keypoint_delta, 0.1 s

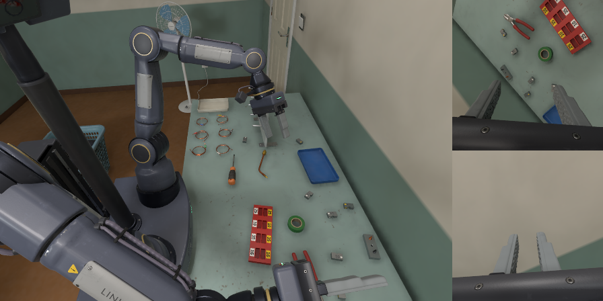R 169 341 93, 99 -13 11, 16 44 -89, 24. L 128 459 571, 29 85 -43, -49 52 70, 70. Base. Camera 835, -4 67 74, 100 6 0

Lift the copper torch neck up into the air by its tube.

R530513541499501504500510509 L499507504511502523489512504
